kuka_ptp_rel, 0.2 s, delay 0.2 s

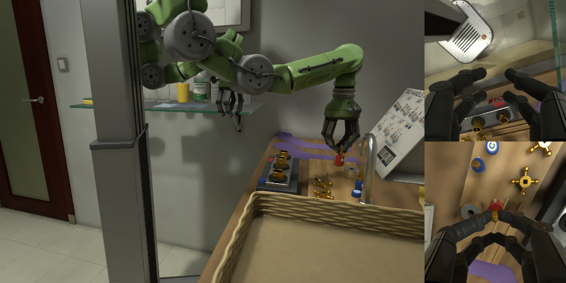R joints -14 4 45 53 134 128 -28, 540 -84 114, 1 0 -100, -100 6 -1, 2, tips 18 -9 146, 18 9 145, -18 4 146, -18 -7 145. L joints -10 -60 56 122 75 -165 -50, 244 170 190, 0 0 -100, 70 71 0, 24, tips 18 20 147, 18 -20 147, -18 -20 147, -18 20 147. Torso joints 838. Base. Camera 92 -827 345, 8 96 -26, 100 -9 -1

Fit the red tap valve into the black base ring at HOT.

R: PTP_REL {A1 -3.43, A2 -1.46, A3 -0.80, A4 4.95, A5 -3.65, A6 4.62, A7 21.20}
R: GRIP(0.0)
L: GRIP(24.0)
